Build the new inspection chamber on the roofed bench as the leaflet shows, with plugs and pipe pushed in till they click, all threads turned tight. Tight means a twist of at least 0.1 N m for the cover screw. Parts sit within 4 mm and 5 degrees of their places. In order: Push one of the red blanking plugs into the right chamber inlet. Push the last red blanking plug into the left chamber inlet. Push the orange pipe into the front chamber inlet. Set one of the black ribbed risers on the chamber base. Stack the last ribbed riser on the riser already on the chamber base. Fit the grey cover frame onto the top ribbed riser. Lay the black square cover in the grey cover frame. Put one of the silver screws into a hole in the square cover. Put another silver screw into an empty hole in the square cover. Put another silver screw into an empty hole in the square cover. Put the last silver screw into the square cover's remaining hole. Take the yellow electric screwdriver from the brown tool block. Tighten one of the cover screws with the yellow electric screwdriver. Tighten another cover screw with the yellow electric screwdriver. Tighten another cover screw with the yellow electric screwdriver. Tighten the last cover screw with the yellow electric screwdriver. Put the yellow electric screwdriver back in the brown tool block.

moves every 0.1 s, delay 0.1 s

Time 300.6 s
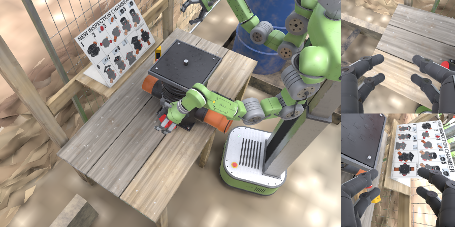C556 R524733560418545464444423529064t518460647i518540647m482540647r482460647e625746540 L491756403443582502518510598045t519530647i518469646m482469647r482531647e589748412

R495516521485512499500
R493520518485513499500
R490523515484513499500
R487526512484512500500
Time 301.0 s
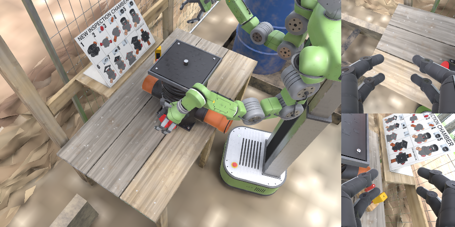C556 R522740570414540469449433555064t518460647i518540647m482540647r482460647e626749542 L491756403443582502518510598045t519530647i518469646m482469647r482531647e589748412

R486528510484511500500
R485529509484511500500
R485528509484512500500
R485528510484512500500
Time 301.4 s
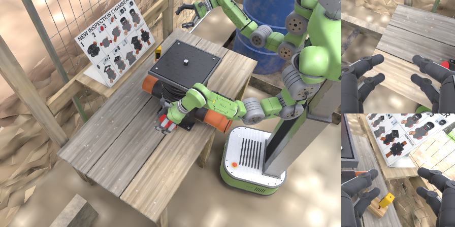C556 R515751574409534475460449576064t518460647i518540647m482540647r482460647e626754541 L491756403443582502518510598045t519530647i518469646m482469647r482531647e589748412

R485528510485512501500
R485529510484512501500
R485529509484511501500
R485528509484511501500
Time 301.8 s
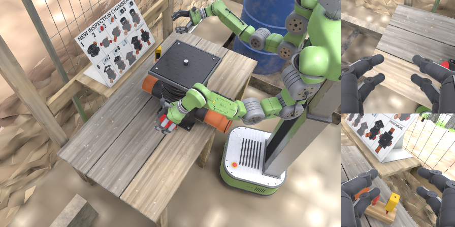C556 R508763579406529483474469592064t518460647i518540647m482540647r482460647e625757540 L491756403443582502518510598045t519530647i518469646m482469647r482531647e589748412

R485528509484511501500
R487526508486511501500
R489521507488509501500
R492515505491507501500
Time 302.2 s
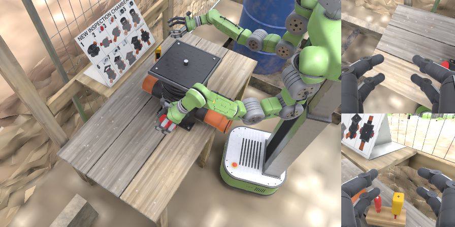C556 R502775583403525491489491599064t518460647i518540647m482540647r482460647e623760540 L491756403443582502518510598045t519530647i518469646m482469647r482531647e589748412

R494510504493505501500
hold
R500500500499501500500
hold
